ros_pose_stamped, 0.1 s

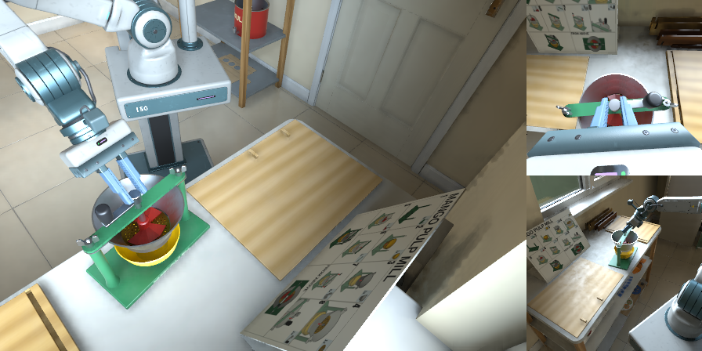R 617 -131 216, 51 32 -80, 52 -86 -1, 21. Base. Camera 1032 -101 724, -57 32 -76, 39 92 9
pose: {position: {x: 0.6172, y: -0.1312, z: 0.2161}, orientation: {x: -0.913, y: -0.253, z: -0.307, w: 0.089}}
gripper: {position: 0.0210}
base: {forward: 0.0000, left: 0.0000, turn_left: 0.000}

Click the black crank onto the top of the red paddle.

pose: {position: {x: 0.6172, y: -0.1313, z: 0.2130}, orientation: {x: -0.913, y: -0.253, z: -0.307, w: 0.089}}
gripper: {position: 0.0003}
